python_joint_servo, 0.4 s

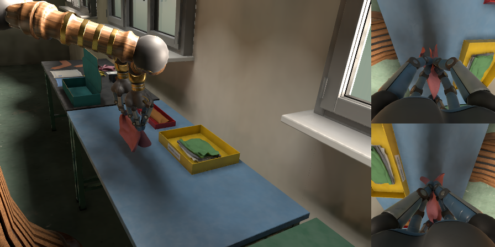R joints 36 79 -113 112 66 -73 -53, 580 -86 212, 7 0 -100, -71 70 -5, 0, tips 0 -8 183, 10 1 184, 1 12 182, -13 -2 182. L joints 42 70 -107 114 61 -82 -59, 578 106 214, 7 0 -100, 71 71 5, 5, tips 0 11 180, 13 -1 180, 0 -14 178, -17 0 178. Torso joints 550. Base. Camera 104 -1315 808, 46 79 -40, 88 -48 6
right.servo_j([0.631, 1.378, -1.970, 1.956, 1.154, -1.274, -0.926])
right.gripper.move(0.000)
right.move_thumb(0.000, -0.008, 0.183)
right.move_index(0.010, 0.001, 0.184)
right.move_middle(0.001, 0.012, 0.182)
right.move_ring(-0.013, -0.002, 0.182)
left.servo_j([0.736, 1.227, -1.870, 1.981, 1.057, -1.431, -1.023])
left.gripper.move(0.005)
left.move_thumb(0.000, 0.011, 0.180)
left.move_index(0.013, -0.001, 0.180)
left.move_middle(0.000, -0.014, 0.178)
left.move_ring(-0.017, 0.000, 0.178)
torso.move(0.550)
base.move(0.000, 0.000, 0.000)

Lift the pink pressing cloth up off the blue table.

right.move_thumb(0.000, 0.007, 0.176)
right.move_index(-0.011, 0.000, 0.173)
right.move_middle(0.000, -0.007, 0.172)
right.move_ring(0.006, 0.000, 0.172)
left.gripper.move(0.000)
left.move_thumb(0.000, 0.002, 0.175)
left.move_index(-0.003, 0.000, 0.171)
left.move_middle(0.000, -0.004, 0.172)
left.move_ring(-0.007, 0.000, 0.173)
